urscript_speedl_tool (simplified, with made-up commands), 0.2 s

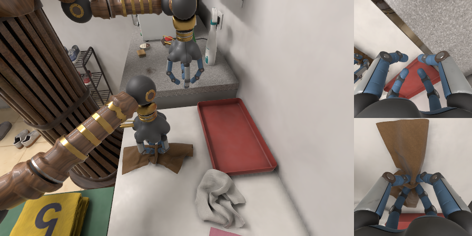R -111 555 359, 0 100 0, 64 0 77, 22, tips 0 -21 179, 21 0 179, 0 20 179, -20 0 179. L 15 421 611, 0 100 0, -9 0 100, 43, tips 0 32 179, 31 0 178, 0 -31 179, -32 0 179. Base. Camera 1419, -4 74 68, 100 5 0

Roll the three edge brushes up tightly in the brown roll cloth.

right: speedl(in_tool([0.000, -0.001, 0.020, 0.00, 0.00, 0.00]), a=5)
right: rq_move(228)
right: set_thumb([0.000, 0.000, 0.000])
right: set_index([0.000, 0.000, 0.000])
right: set_middle([0.000, 0.000, 0.000])
right: set_ring([0.000, 0.000, 0.000])
left: speedl(in_tool([0.000, 0.000, 0.000, 0.00, 0.00, 0.00]), a=5)
left: rq_move(198)
left: set_thumb([0.000, 0.000, 0.000])
left: set_index([0.000, 0.000, 0.000])
left: set_middle([0.000, 0.000, 0.000])
left: set_ring([0.000, 0.000, 0.000])
set_base([0.000, 0.000, 0.00])
